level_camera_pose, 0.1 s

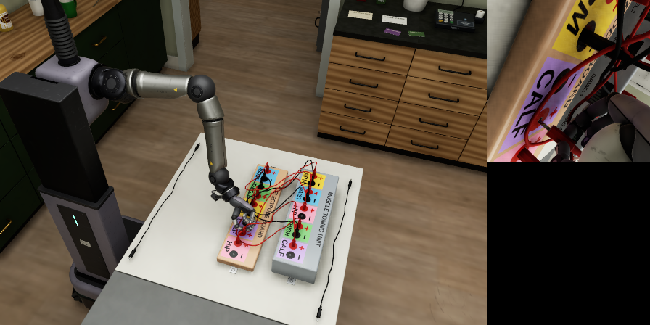R 10 1131 844, -4 48 -88, 97 21 7, 0, tips 15 30 90, 15 47 92, 5 38 53, -8 36 46. Base. Camera 1185, 0 69 72, 100 -1 0
R502783461496548412597521507000t500500500i500500500m500500500r500500500 B500500500

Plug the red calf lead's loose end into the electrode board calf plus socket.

R502784461496548412597521507000t504524483i506476479
